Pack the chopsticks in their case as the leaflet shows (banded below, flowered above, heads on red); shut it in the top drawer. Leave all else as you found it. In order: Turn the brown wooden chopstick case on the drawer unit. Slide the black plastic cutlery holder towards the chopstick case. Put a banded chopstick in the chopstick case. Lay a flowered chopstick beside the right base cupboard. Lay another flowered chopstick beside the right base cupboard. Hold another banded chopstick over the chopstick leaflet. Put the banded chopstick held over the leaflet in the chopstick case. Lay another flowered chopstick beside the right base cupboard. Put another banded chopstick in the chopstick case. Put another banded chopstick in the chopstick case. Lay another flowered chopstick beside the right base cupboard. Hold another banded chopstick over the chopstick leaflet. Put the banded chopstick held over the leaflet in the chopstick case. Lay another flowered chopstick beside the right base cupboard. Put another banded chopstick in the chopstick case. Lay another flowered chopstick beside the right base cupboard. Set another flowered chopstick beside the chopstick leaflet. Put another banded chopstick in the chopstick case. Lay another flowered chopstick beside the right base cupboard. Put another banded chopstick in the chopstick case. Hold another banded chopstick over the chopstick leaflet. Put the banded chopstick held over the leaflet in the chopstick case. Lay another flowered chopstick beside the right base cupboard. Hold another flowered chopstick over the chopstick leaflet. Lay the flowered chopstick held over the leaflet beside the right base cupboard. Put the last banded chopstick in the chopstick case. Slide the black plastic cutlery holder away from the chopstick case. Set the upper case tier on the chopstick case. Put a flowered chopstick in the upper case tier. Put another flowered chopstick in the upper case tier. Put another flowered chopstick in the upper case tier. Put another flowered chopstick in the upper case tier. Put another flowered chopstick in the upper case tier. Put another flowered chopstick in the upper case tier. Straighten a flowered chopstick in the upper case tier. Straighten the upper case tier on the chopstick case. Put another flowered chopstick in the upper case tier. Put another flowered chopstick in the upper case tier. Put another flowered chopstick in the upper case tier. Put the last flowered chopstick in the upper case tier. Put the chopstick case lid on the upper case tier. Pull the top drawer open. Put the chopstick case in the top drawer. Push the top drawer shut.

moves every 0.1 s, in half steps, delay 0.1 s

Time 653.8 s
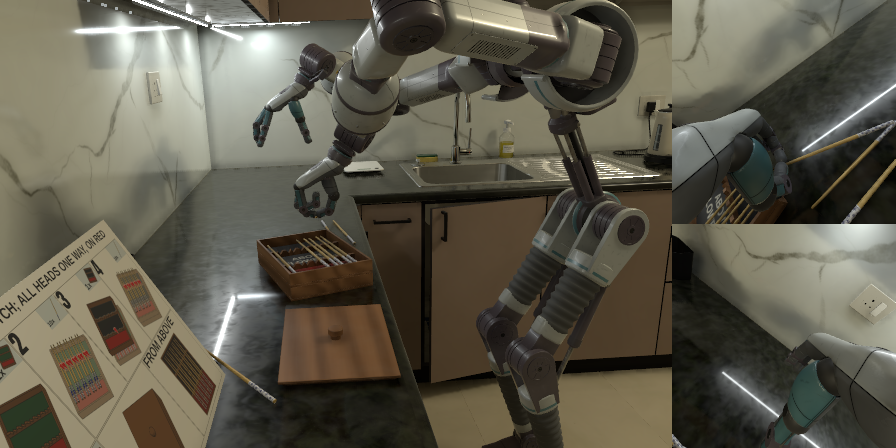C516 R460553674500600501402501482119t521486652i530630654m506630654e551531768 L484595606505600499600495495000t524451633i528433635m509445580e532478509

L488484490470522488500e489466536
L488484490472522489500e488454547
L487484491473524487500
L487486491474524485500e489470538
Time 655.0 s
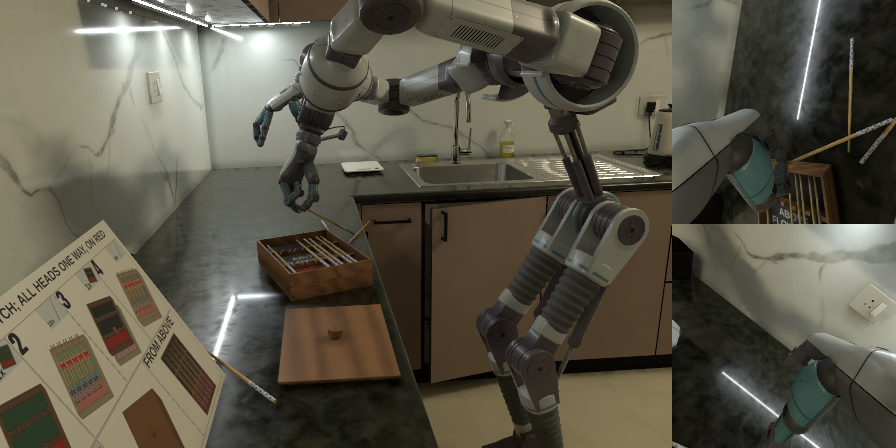C516 R460553674500600501402500482119t521486652i530630654m506630654e551531768 L477587597518580442578452458000t524451633i528433635m509445580e527469527

L488496485485528479500e491520511
L489496488488528478500e491532503
L489498488489528476500e491538499
L488496485489528476500e492528505
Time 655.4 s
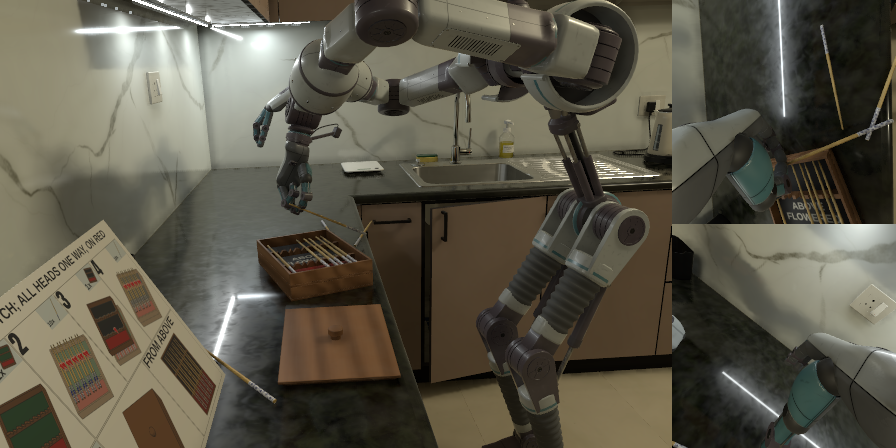C516 R460553674500600501402500482119t521486652i530630654m506630654e551531768 L475586593517571431559437450000t524451633i528433635m509445580e525474527

L491498485491528477500e492516512
L490498486492528476500e493524507
L490498486495528475500e493538500
L491502485496528476500e494544494
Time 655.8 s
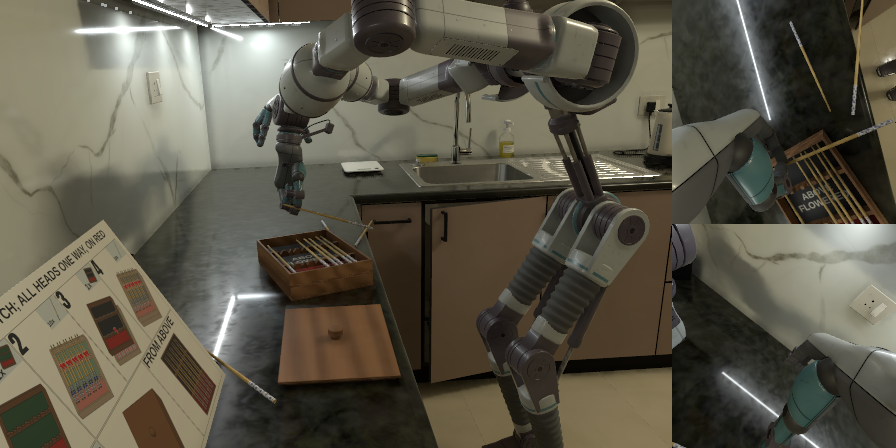C516 R460553674500600501402500482119t521486652i530630654m506630654e551531768 L472585590514564424536425444000t524451633i528433635m509445580e523479528

L489500483498530477500
L491502485499530476500
L491500485501528477500
L493502486501528477500
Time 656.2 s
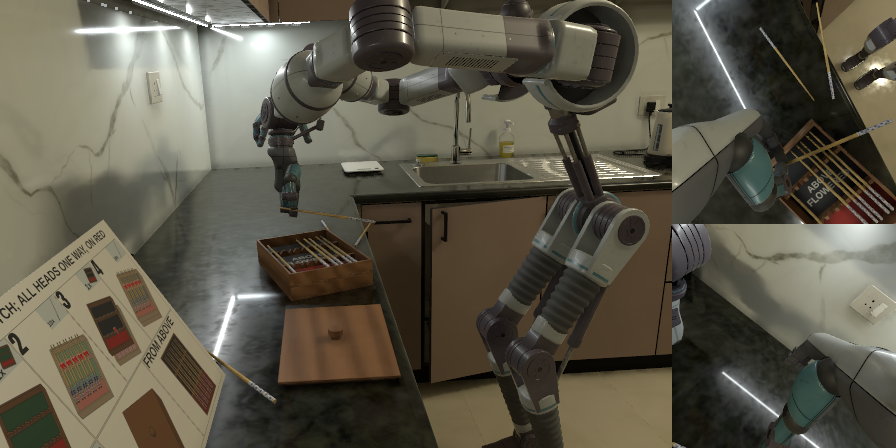C516 R460553674500600501402500482119t521486652i530630654m506630654e551531768 L470585587508561421511421440000t524451633i528433635m509445580e523486527

L491504485504530476500
L489504483505530477500
L489502483507528478500
L491504485508528477500e499514502
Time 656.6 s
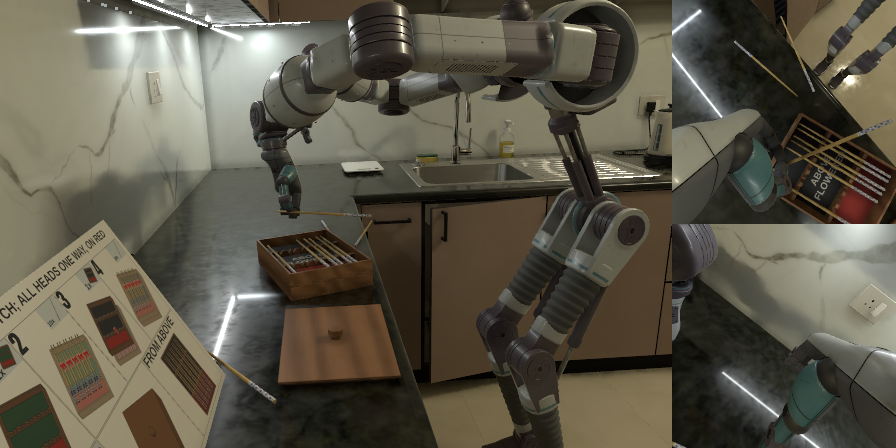C516 R460553674500600501402500482119t521486652i530630654m506630654e551531768 L468585584501563422484423438000t524451633i528433635m509445580e522490527

L492504483510528478500
L490504482510530480500
L490506482511530479500
L492506483513528480500
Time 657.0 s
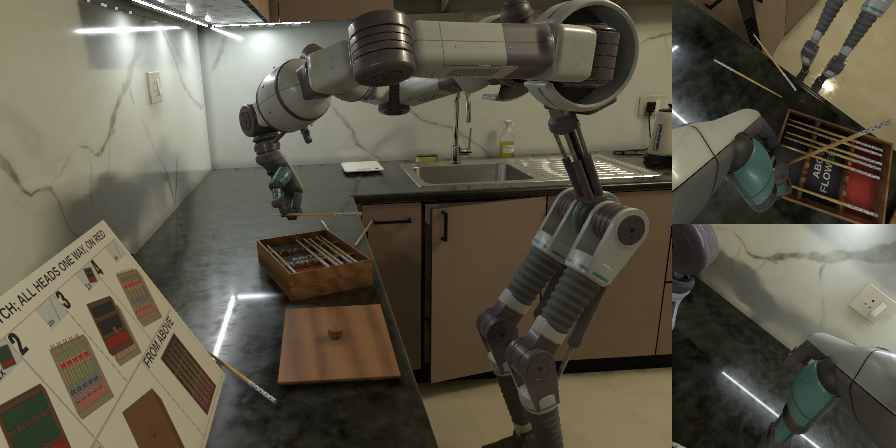C516 R460553674500600501402500482119t521486652i530630654m506630654e551531768 L466586580495569428460432438000t524451633i528433635m509445580e522493526

L490504482515528481500
L490506482515528481500
L492508483516528482500e502516494
L492508483518528483500e503514492
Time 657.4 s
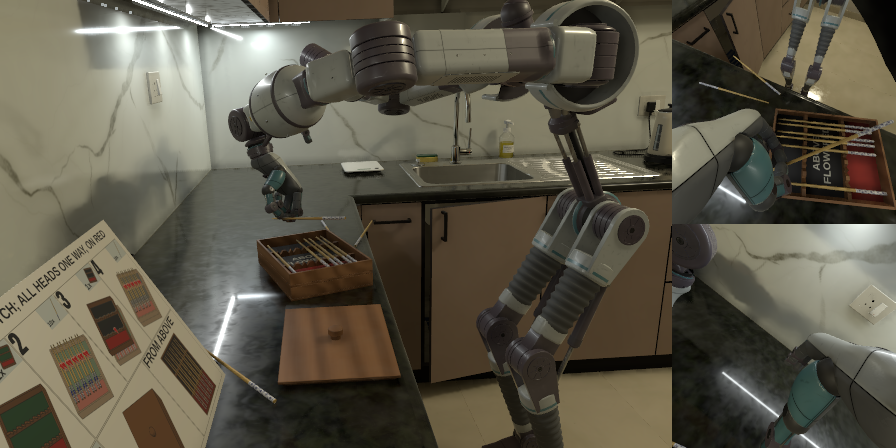C516 R460553674500600501402500482119t521486652i530630654m506630654e551531768 L464588577491578437439446442000t524451633i528433635m509445580e523498524

L490508482517528485500e504516491
L490508482519528486500e503512492
L490510482521528485500e503508492
L490506482520526487500e503508492
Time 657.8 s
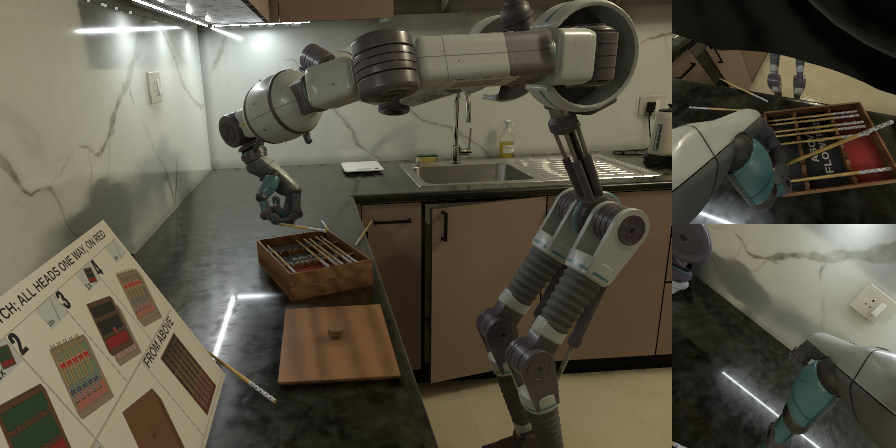C516 R460553674500600501402500482119t521486652i530630654m506630654e551531768 L462590574489586451422461450000t524451633i528433635m509445580e524501522

L492510483519522489500e503514492
L493510488514516493500
L496514495
L500518500
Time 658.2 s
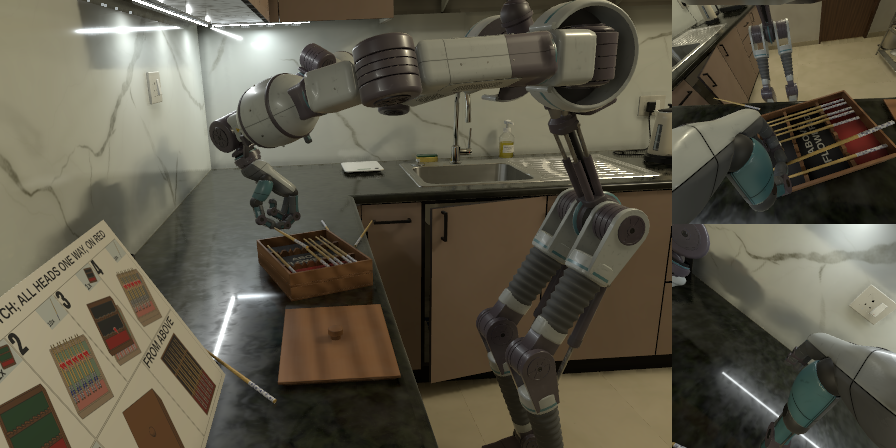C516 R460553674500600501402500482119t521486652i530630654m506630654e551531768 L460592572489593464414473458000t524451633i528433635m509445580e524503521

L502514501
L500508500
hold
L500502500
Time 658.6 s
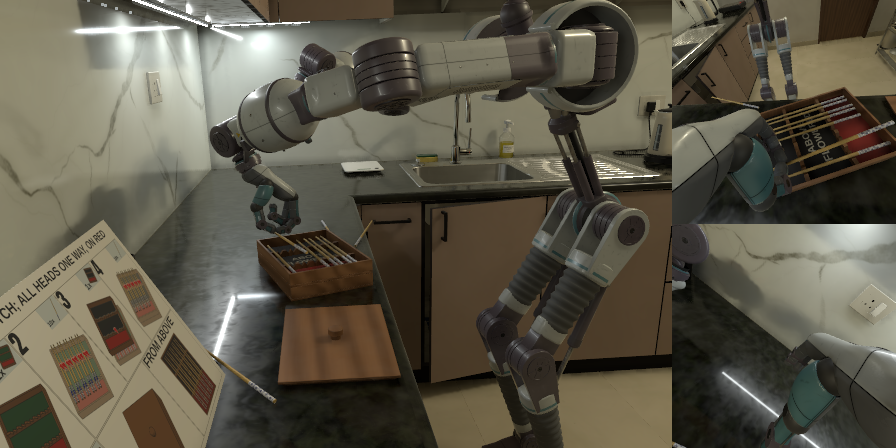C516 R460553674500600501402500482119t521486652i530630654m506630654e551531768 L460595572489592464414473458000t524451633i528433635m509445580e524505521

hold
hold
L502512497508502510500
L503522492516502520500
L506526487519502522500
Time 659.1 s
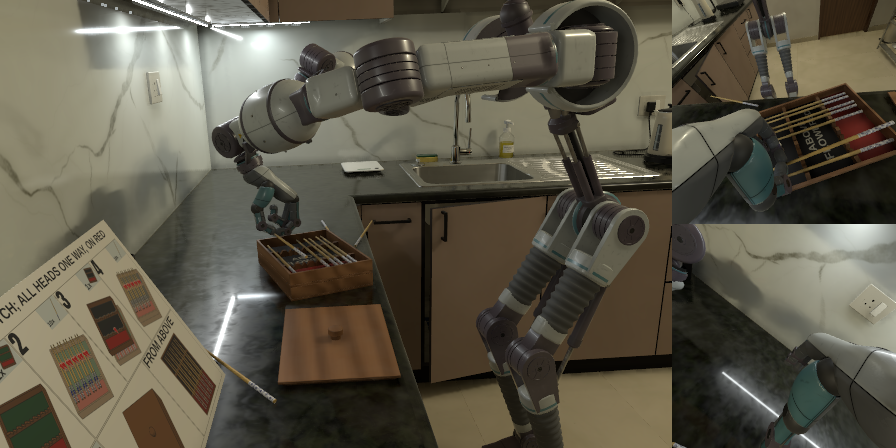C516 R460553674500600501402500482119t521486652i530630654m506630654e551531768 L460596572484593467414470457000t524451633i528433635m509445580e525505519

L504522491519502519500
L503520495511502512500
L501516498
L499514502502500501500e501502498
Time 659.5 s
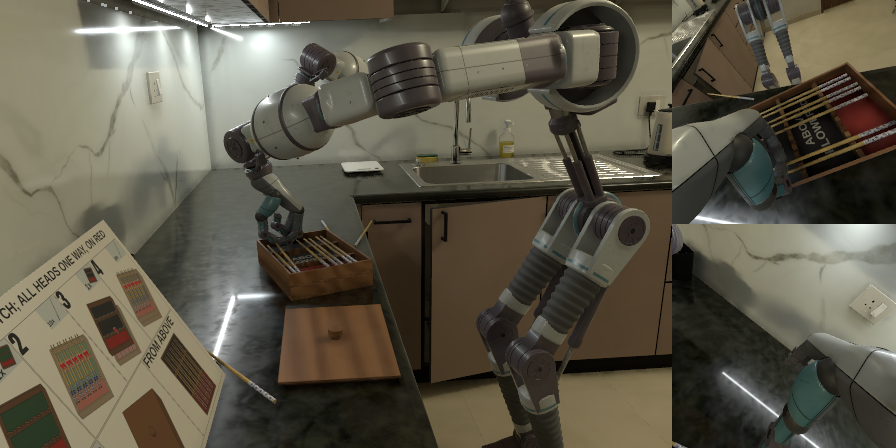C516 R460553674500600501402500482119t521486652i530630654m506630654e551531768 L460601570474593476418465455000t524451633i528433635m509445580e531508508

L499512502e499500502
hold
hold
hold
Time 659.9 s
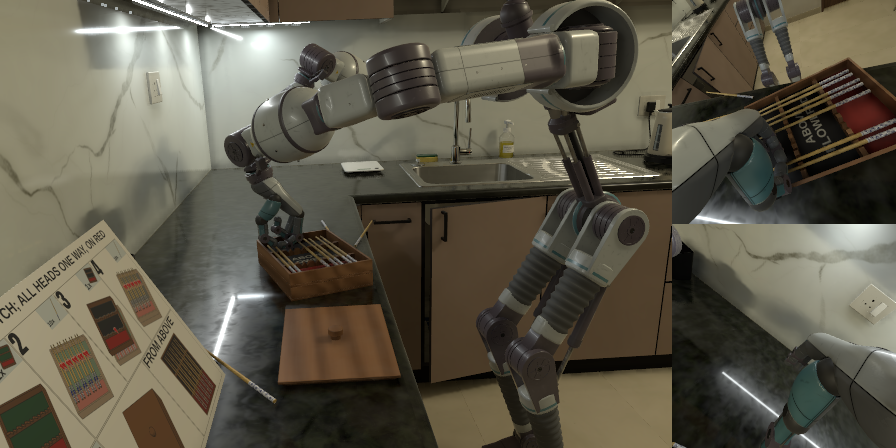C516 R460553674500600501402500482119t521486652i530630654m506630654e551531768 L460603571473593476418465455000t524451633i528433635m509445580e530508508

hold
Lt501498499i500502499
Lt500499500i500501500
Lt500501500i500499500
hold
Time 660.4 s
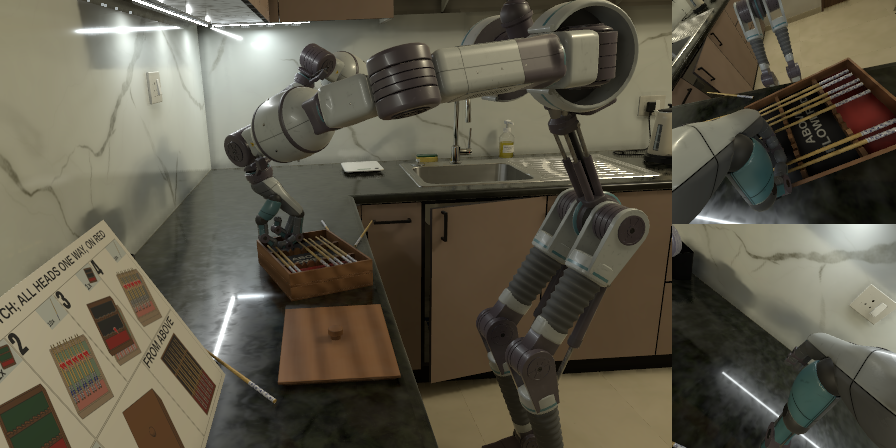C516 R460553674500600501402500482119t521486652i530630654m506630654e551531768 L460603571473593476418465455000t524451633i528433635m509445580e531508508

Lt500502500i500498500
Lt500504500i499496500m500501505
Lt500507500i499493500m500500507
Lm500500507
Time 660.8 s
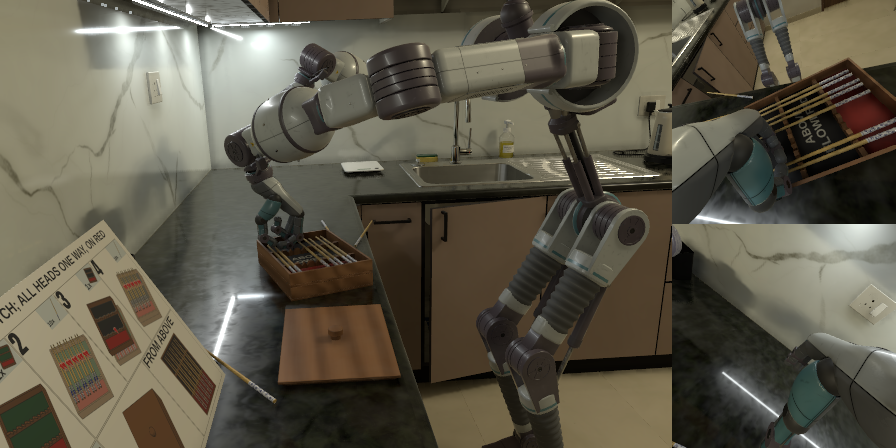C516 R460553674500600501402500482119t521486652i530630654m506630654e551531768 L460603571473593476418465455000t524453633i528431635m509445581e531508508

Lm500500507
Lm500501506
L500498500
L502486501
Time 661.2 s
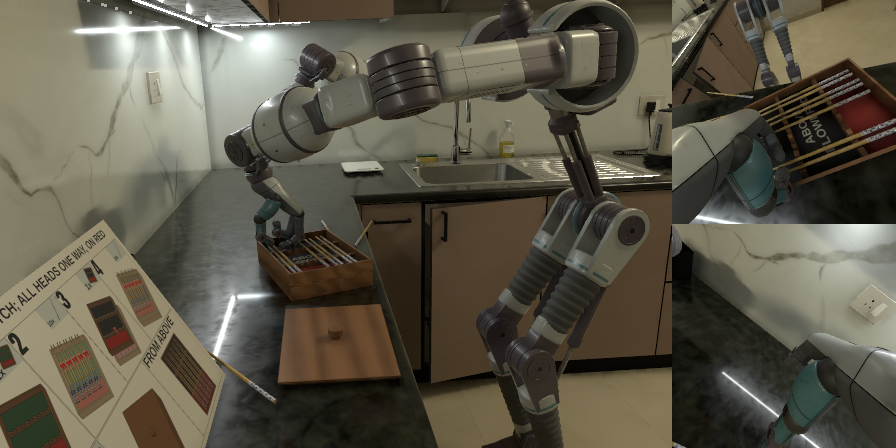C516 R460553674500600501402500482119t521486652i530630654m506630654e551531768 L460603571473593476418465455003t524458633i527425635m509446591e531508508

L502468501
L502452501500498500500
L505446503497496501500
L510458511491486503500e498464503
